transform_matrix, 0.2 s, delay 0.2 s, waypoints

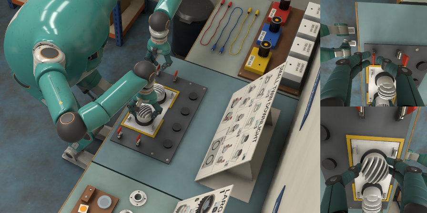R 449 -172 38, -1 -1 -100, -99 -12 1, 49, tips 0 -32 145, 12 33 146, -12 34 146. L 400 48 55, 0 0 -100, 100 0 0, 14, tips 0 16 146, 12 -15 147, -12 -15 146. Base. Camera 878 -997 1347, -24 54 -81, 90 43 2
right matrix: 0.119 -0.993 -0.010 0.449 -0.993 -0.119 -0.009 -0.172 0.008 0.011 -1.000 0.038; gripper: 0.049; thumb: 0.000 -0.032 0.145; index: 0.012 0.033 0.146; middle: -0.012 0.034 0.146
left matrix: 0.004 1.000 0.003 0.400 1.000 -0.004 0.003 0.048 0.003 0.003 -1.000 0.055; gripper: 0.014; thumb: 0.000 0.016 0.146; index: 0.012 -0.015 0.147; middle: -0.012 -0.015 0.146
base: 0.000 0.000 0.000

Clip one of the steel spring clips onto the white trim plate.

right matrix: -0.691 -0.723 -0.014 0.449 -0.723 0.691 -0.012 -0.172 0.019 0.002 -1.000 0.037; gripper: 0.034; thumb: 0.000 -0.009 0.138; index: 0.012 0.014 0.142; middle: -0.012 0.015 0.142
left matrix: 0.004 1.000 0.004 0.401 1.000 -0.004 0.003 0.048 0.003 0.004 -1.000 0.055; gripper: 0.013; index: 0.012 -0.014 0.146; middle: -0.012 -0.014 0.146
